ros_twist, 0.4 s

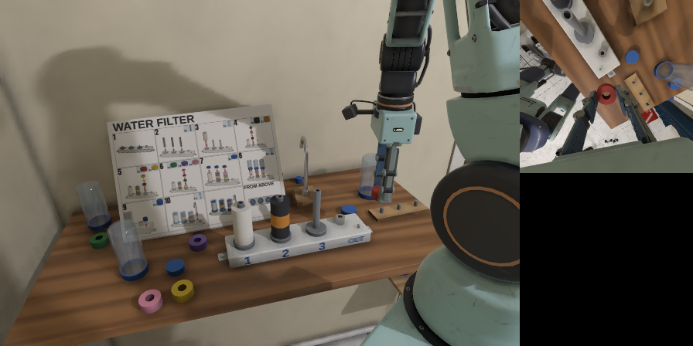R 279 -258 996, 0 -1 -100, 66 -75 1, 40. Base. Camera 0 335 1367, 67 -58 -47, -68 -74 -5

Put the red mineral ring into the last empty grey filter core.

twist: {linear: {x: 0.094, y: 0.165, z: 0.089}, angular: {x: -0.01, y: -0.01, z: 0.65}}
gripper: {position: 0.032}
cmd_vel: {linear: {x: 0.000, y: 0.000}, angular: {z: 0.000}}
